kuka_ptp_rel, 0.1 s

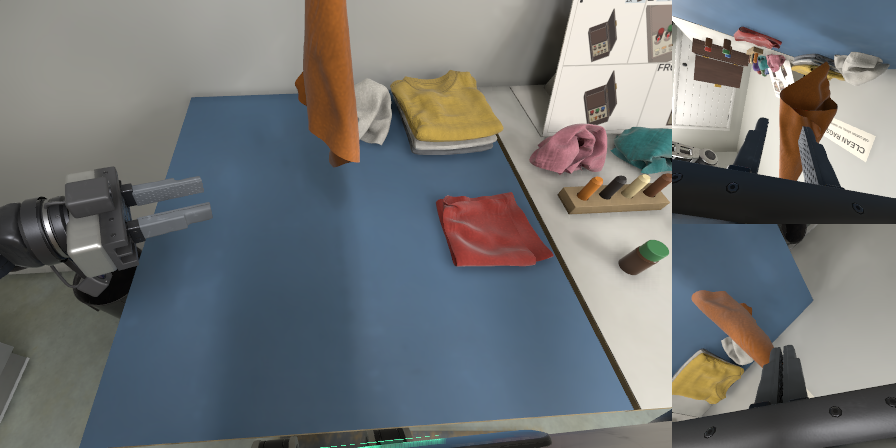R joints 119 25 -81 88 100 -82 94, 488 -15 509, 43 34 -84, 32 81 49, 2. L joints 2 69 -26 123 142 -29 -87, 375 137 242, 36 -92 -17, 93 36 0, 35. Torso joints 443. Base. Head -5 55. Camera 112 -6 545, 57 -5 -82, -9 -100 0

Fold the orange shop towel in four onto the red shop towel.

R: GRIP(0.0)
